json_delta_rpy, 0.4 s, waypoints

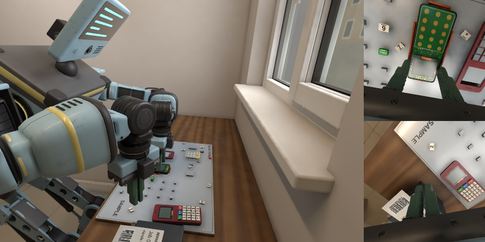R 478 -289 114, 0 0 -100, 52 86 0, 6. L 481 -9 39, 0 0 -100, 2 100 0, 51. Base. Camera 613 -682 460, -8 94 -34, 99 10 4

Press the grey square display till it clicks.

{"right": {"grip": 0.07}, "left": {"position": {"x": 0.1, "y": 0.0, "z": 0.0}, "grip": 0.13}, "base": {"forward": 0.0, "left": -0.2, "turn_left": 0.0}}
